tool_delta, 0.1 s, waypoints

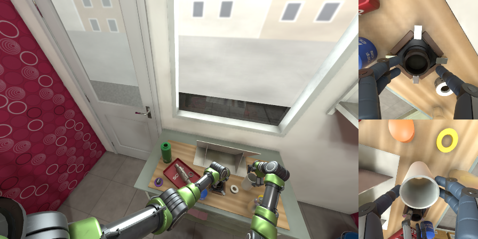R 466 830 370, -1 100 -1, 10 -1 -99, 56, tips 0 -36 145, 12 37 147, -12 37 146. L 273 909 378, 0 100 -1, 89 1 45, 64, tips 0 41 146, 12 -40 147, -12 -40 147. Base. Camera 982, 0 66 75, 100 0 0

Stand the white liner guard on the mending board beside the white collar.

R502500523500501501486t500512498i500488498m500488498 L501500516499501500501t500500500i500500500m500500500 B500500500
